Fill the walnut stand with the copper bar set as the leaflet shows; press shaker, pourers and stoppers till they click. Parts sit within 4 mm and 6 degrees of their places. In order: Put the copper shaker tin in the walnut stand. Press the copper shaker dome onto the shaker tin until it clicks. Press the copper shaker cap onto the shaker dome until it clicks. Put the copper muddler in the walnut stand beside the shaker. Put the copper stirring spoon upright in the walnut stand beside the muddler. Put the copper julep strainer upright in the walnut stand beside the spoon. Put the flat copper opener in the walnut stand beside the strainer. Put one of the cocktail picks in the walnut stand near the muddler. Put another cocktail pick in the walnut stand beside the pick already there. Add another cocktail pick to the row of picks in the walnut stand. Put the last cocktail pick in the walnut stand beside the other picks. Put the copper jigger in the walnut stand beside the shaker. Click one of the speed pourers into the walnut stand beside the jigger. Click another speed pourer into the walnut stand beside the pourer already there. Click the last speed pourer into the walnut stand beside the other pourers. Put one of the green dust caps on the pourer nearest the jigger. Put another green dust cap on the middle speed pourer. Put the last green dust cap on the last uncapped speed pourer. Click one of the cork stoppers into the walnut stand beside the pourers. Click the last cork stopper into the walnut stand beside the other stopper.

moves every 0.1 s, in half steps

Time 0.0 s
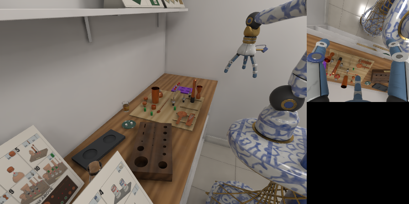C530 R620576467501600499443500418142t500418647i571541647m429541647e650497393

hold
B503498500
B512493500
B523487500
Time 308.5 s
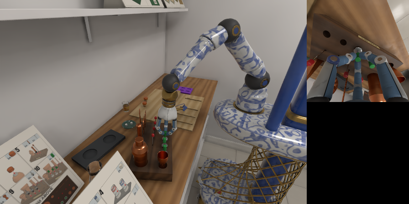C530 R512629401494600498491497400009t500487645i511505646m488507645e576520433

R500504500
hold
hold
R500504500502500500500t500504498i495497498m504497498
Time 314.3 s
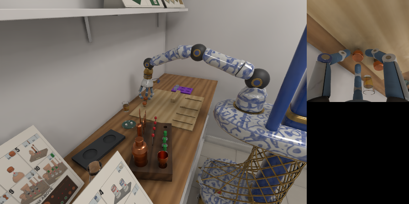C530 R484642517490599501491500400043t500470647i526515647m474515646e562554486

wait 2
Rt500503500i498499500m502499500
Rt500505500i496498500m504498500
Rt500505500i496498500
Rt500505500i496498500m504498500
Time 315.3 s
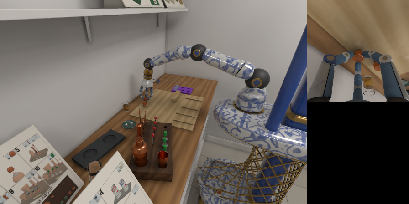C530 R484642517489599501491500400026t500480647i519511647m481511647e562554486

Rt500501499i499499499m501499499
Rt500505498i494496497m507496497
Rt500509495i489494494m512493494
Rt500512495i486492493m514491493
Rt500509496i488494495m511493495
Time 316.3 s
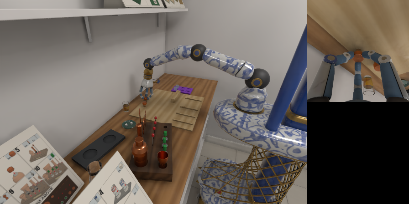C530 R484641517489599501491500400024t500481646i517510646m482511647e563553486

R506442481500498500500
R511426462500496500500
R518422441500496500500t500508497i491494496m510494495
R522430422498494498500t500509496i489493494m512493494
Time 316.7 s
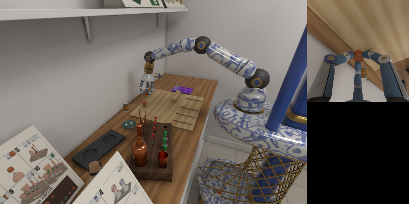C530 R486628509489599501493501400024t500481646i517510646m482511646e567541483

R524442410498494498500t500510496i488492494m513492494
R525452404500492498500i487492493m513492493e529430448
R529460399500492498500t500511495e529436446
R528464397498492498500
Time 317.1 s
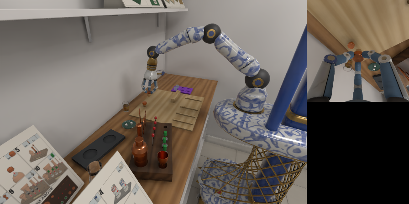C530 R492617490489599501499501400024t500481646i517510646m482510646e573526472

R528470397498492498500
R528474395500492498500
R530480393500492498500t500509496i489494495m511493495
R530484393498492500500t500510496i488493494m512492494
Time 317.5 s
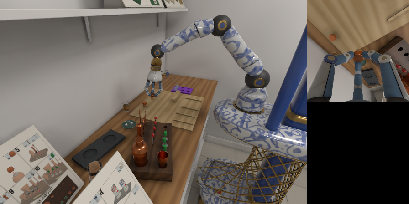C530 R498612468489599500504500400024t500481646i517510646m482510646e579516463

R530488395498492500500t500511495i487493493m513492493
R530492395500492498500t500509496i488494494m512493494
R528496393500492498500i490494495m510494495
R528502393498492498500t500507497i491495496m509494496
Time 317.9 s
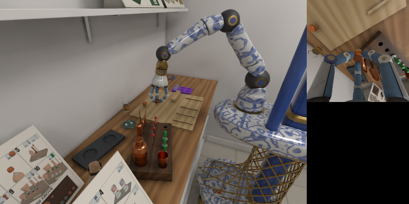C530 R504610446489599499510500400024t500481646i517510646m482510646e584511454

R530510395498492500500
R530518395498492500500
R529530399500492498500
R524544410500494498500
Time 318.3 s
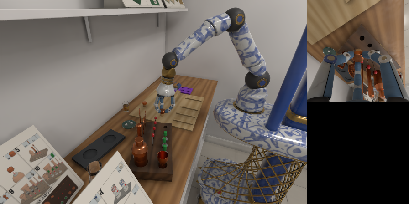C530 R511614424489599498515500401024t500481646i517510646m482510646e585511447

R518556437498496500500
R509558462
R504546483500498500500t500509496i489494495m511493494
R501532494t500510495i488493494m513492493
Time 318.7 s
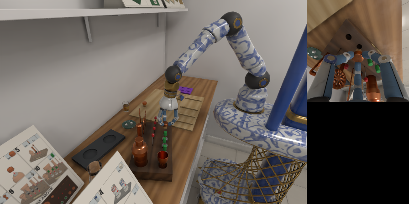C530 R513625414490599498518500402024t500481646i517510646m482510646e580514442

R500514500t500509496i490494495m511493494
Rt500507497i492495496m509495496
hold
hold
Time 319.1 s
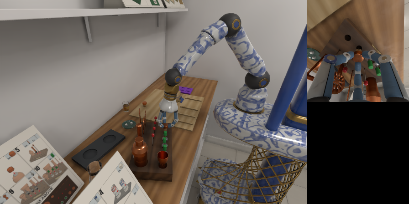C530 R513627414490599498518500402024t500481646i518510646m482510646e579515442

Rm509494496
hold
hold
R502504500498500502500
R502508500
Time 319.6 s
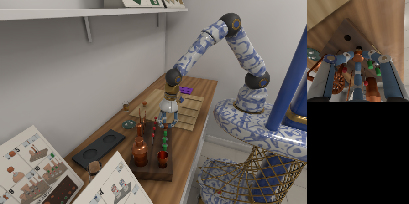C530 R513627414489599497518499402024t500481646i518510646m482510646e580515442

R502512500
R502516500498500500500
R500516500
R500514500
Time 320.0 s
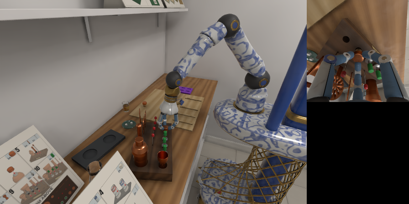C530 R513630414489599496518498402024t500481646i518510646m482510646e578516442

R500514500
R500512500
hold
hold
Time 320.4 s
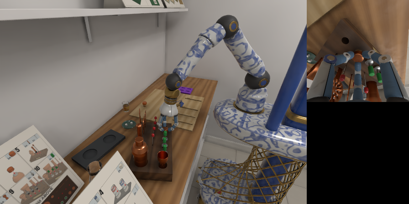C530 R513633414489599496518499402024t500481646i518510646m482510646e577517442

hold
R500508500t500513494i484491492m516490491
R500518500t500520490i476486485m524485484
R500524500t500522488i474485483m526484482
R500528502
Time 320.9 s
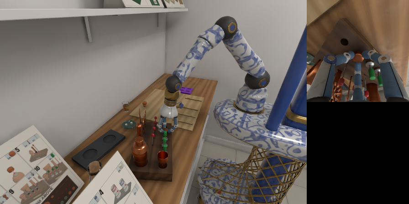C530 R513636414489599496518498402023t500482646i517510646m483510646e576518441

R500526502
R502524500t500522488i473484482m528484482
R500526500t500525486i470482478m531482478
Rt500527484i467480475m534481475
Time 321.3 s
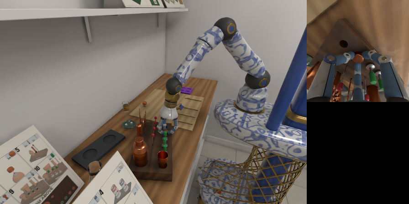C530 R513637414488599496518499402022t500482645i516510645m482510645e575519441

R500522500t500529482i466480473m535480472
hold
R500520500
R500512500
R500502500
R502498500
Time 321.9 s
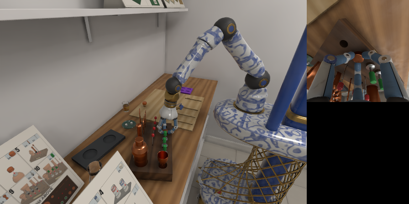C530 R513637414489599496518499402022t500483645i516510645m482510645e575519441

R502496500
R502496500
Rt500526485i469481477m532482477
R500496500t500528483i466480473m535480473
Rt500528482
Rt500522487i472484481m528484481
R502500500t500508496i490494495m510494495
R502502500t500499500i500500501m499500500
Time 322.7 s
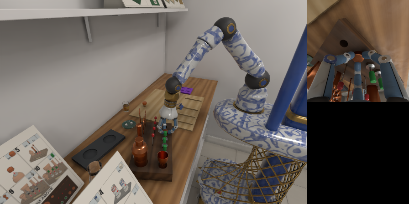C530 R513637414488599496518498402023t500482645i517510645m482510646e575519441

Rt500499500i501501500m499501500
R500502500t500499500i501501500m499501500
Rt500499500i502501500m499501500
Rt500497500i503502500m498502500
Rt500497500m498502500
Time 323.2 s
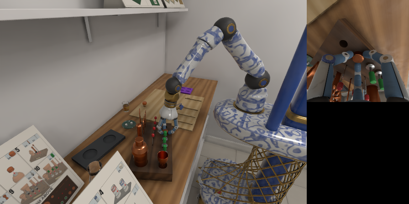C530 R514637414489599496518498402030t500478646i520512646m479512646e575519441

Rm499501500
R500498500t500498500i502501500
R500486500t500495500i506503500m497502500
R500466500e520484495
R500436502t500496501i504501501e532472500
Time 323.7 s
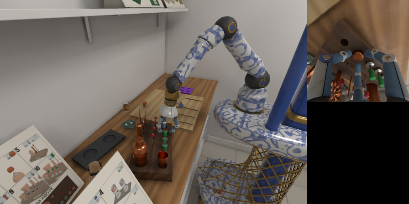C530 R513634414488599496518499402039t500473646i524515646m476514646e577517441

R499412508i501500501m498501501e542466510
R490406532500504500500e539468523
R483414555500506498500
R474430578501506496500
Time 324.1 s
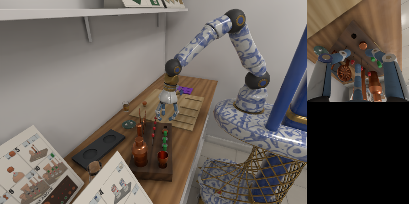C530 R512618418488599497516499401043t500471647i526515647m474515647e585511445

R468448593501508496500
R463466602500510498500
R462476606500510498500
R462484608499508496500
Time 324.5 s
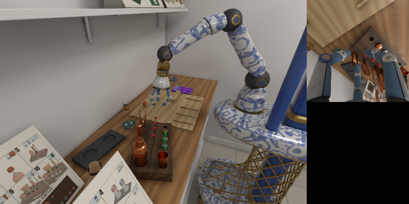C530 R504607441490599497509498400043t500471647i526515647m474515647e584511453

R464492608501508496500
R464500608502510498500
R464506608500510498500
R462512608500510498500
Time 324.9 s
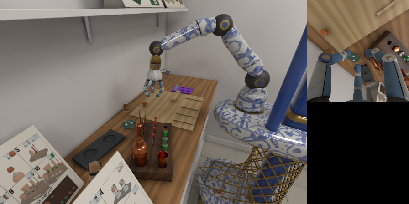C530 R496607463493600497503498400043t500471647i526515647m474515647e578518462

R462520608500510498500
R464528604500510498500
R465538602500508500500
R469552595502508500500
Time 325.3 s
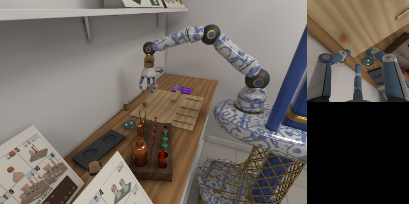C530 R488612485495600497496497400043t500471647i526515647m474515647e569530471

R471562583502508500500
R478568558
R486568534500504502500
R494552515
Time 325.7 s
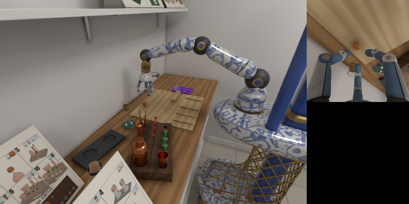C530 R484626498496600497492497400043t500471647i526515647m474515647e563544478

R499532504
R500514500
hold
hold
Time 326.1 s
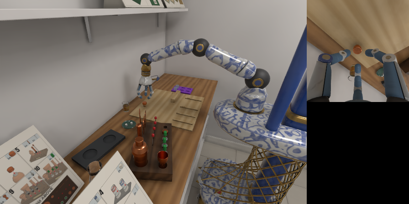C530 R484631499495600497492497400043t500471647i526515647m474515647e562545478

hold
hold
R496508499
R494518499
R496526501
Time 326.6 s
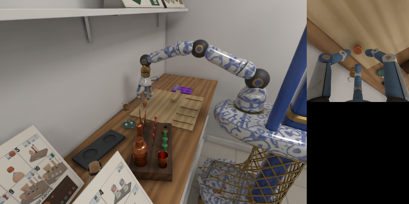C530 R483633498495600498492497400043t500471647i526515647m474515647e562547478

R498530500
R498532500
R498534500
R500528500
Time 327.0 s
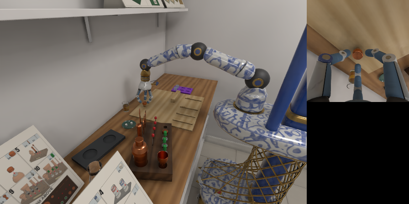C530 R482640499495600497492497400043t500471647i526515647m474515647e560550479

R500520500
R500512500
hold
hold
hold
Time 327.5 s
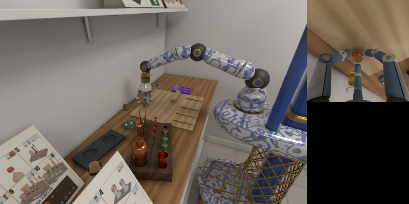C530 R482642498495600498492497400043t500471647i526515647m474515647e560552479

Rt500506500i496498500m505497500
hold
Rt500506500i496498500m505497500
Rt500506500i496497500m505497500
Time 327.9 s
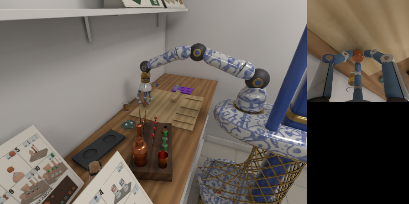C530 R482642498495600498492497400032t500477647i522513647m479512647e560552479

Rt500506500i496497500m505497500
Rt500506500i496497500m505497500
Rt500501499i495498500m501499499
Rt500504498i496498498m505497497
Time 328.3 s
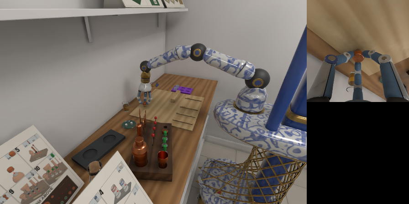C530 R482642499495600498492497400026t500480647i519511647m481511648e560552479

Rt500508496i492495496m510494495
Rt500510496i491494495m512493494
hold
Rm511493495
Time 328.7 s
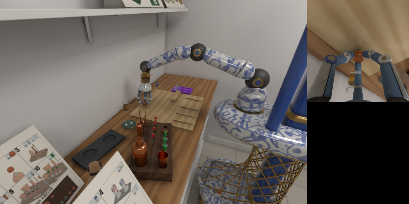C530 R482642498495600498492497400024t500481647i518510647m482511647e560552479

Ri490495495
hold
hold
R502486500
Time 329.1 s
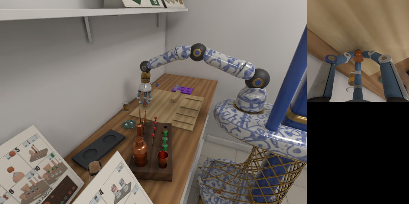C530 R483642498495600498492497400024t500481647i518510646m482510647e560552479

R503468495
R511446476500498498500
R520434455500494498500
R529434431500492500500
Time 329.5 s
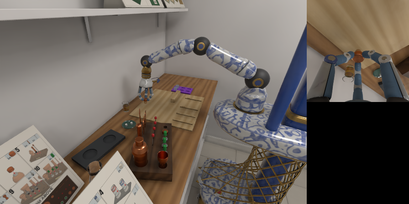C530 R485631492495600498494497400024t500481647i518510646m482510647e563543477

R537442416500492500500t500510496i489494495m513492494
R540454406500490498500t500511495i488493494m514491493
R541462404500490498500t500512495i487492494m515491493e534436451
R543468401500490498500
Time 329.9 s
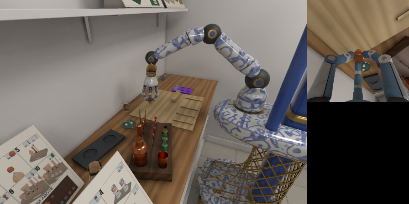C530 R494621473495600498501498400023t500482647i518510646m482510647e570527468

R545472399500490498500
R545478397498488498500i487492493
R545484397498488498500
R543490397500490498500
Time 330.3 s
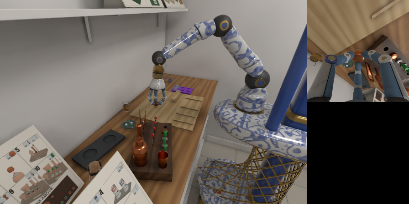C530 R503617452495600497509498400023t500482647i518510646m482511647e578517459

R542496395500490498500t500510496i489494495m512491494
R543506399500490498500t500511495i487493494m514491493
R542516406500490498500t500508497i491495496m510493495
R532532425498492498500
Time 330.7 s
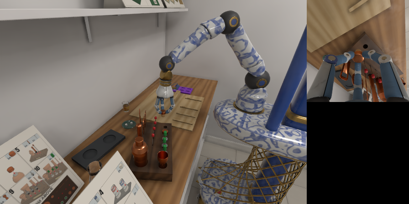C530 R512619431496600497516498401024t500481647i518510646m482510647e582513451

R522544451498494498500
R511542476t500509496i490495495m511493495
R503528492i491495496
R500514498
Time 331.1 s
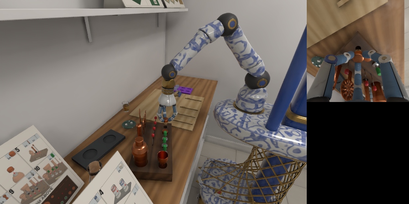C530 R514627427497600497518497402024t500481647i518510646m482510647e579515448

R500504500
hold
hold
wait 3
R500504500500500502500
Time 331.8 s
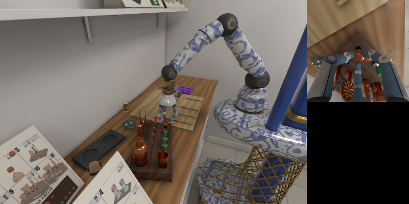C530 R514627427496600496518497402024t500481647i518510646m482510647e579515448

R500508500
R500512500500500502500
R500514500
R500516500
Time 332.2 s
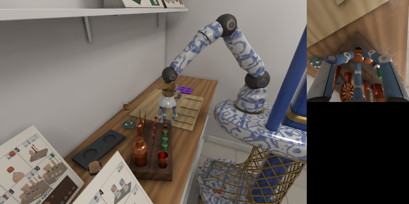C530 R514630427495600497518498402024t500481647i518510646m482510647e578516448

R500516500
R500514500
R500512500
hold
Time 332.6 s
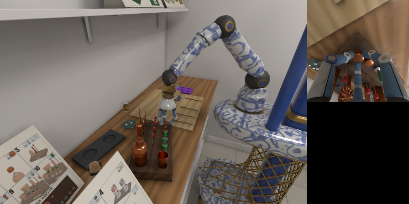C530 R514633426495600497518498402024t500481647i518510646m482510647e577517448

hold
hold
hold
R500508500t500511495i488493494m513491493
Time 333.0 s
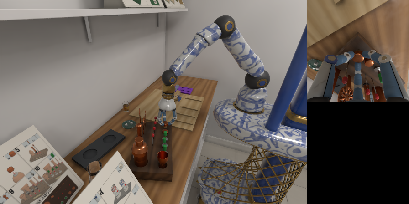C530 R514633426495600497518498402024t500482647i518510646m482510647e577517448

R500516500t500518491i480488488m522486487
R500526500t500523487i474485482m528483481
R500528500
R500526500i474485483
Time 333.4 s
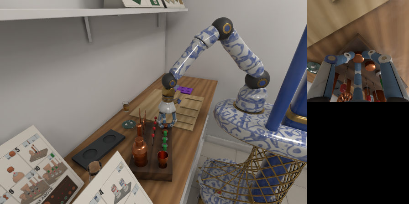C530 R514637427495600497518498402022t500483646i517510645m483510646e574519448

R500526500t500523487i473484482m529482480
R500526500t500526485i470483479m533481476
Rt500529482i467481475m535479472
Rt500530481i465480473m537479470
hold
R500520500
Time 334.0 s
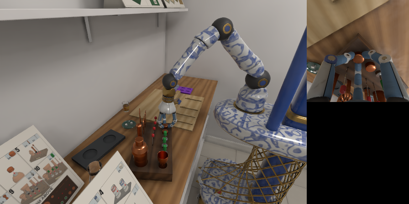C530 R514638427495600497518498402022t500483645i517510645m483510646e574520448

R500512498
R500502498
R500498498
R500494500
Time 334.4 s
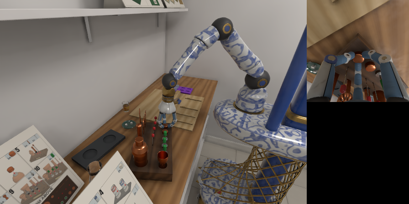C530 R514637427495600497518498402022t500483645i517510645m483510646e575519448

hold
Rt500527484i468482476m534480474
Rt500529481i465480472m536478470
hold
Rt500523487i472484481m529483480
R500498500t500508496i490494495m511494495
R500500500t500499500i500500501m500501500
Rt500499500i501501500m499501500
R500502500t500499500i501501500m499501500
Rt500499499i501501499m499501499
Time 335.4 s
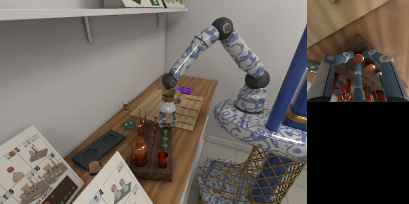C530 R514637427495600497518497402027t500480646i520511646m481512647e575519448

Rt500495500i504502500m496502500
Rt500493500i505503500m496502500
Ri504503501
R500496500t500496501m498501500
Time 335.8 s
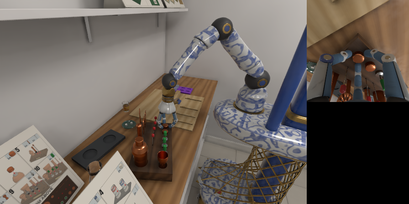C530 R514637427495600497518498402037t500474646i524513646m477514647e574519448

R500484500t500493501i506504501m494503500
R502466500t500488500i511506500m489506500
R506438501t500484500i514508500m485508500
R514412502t500483500i515509500m484509500e550458497
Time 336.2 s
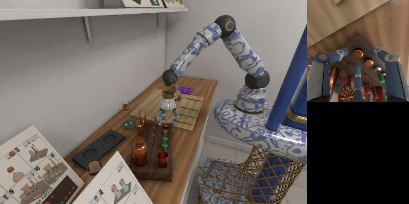C530 R514632427495600497518498402054t500465647i531518647m470517647e578516448

R525398505i510506500m489506500
R533394504
R539394507
R544398508
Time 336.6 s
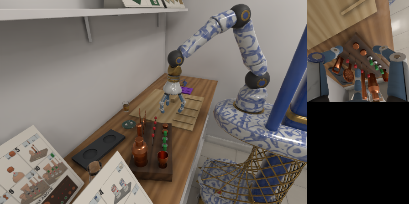C530 R521608428494600497518498402083t500451647i543525647m457525647e593506449

R544412508
R537430507
R527452504
R516470502
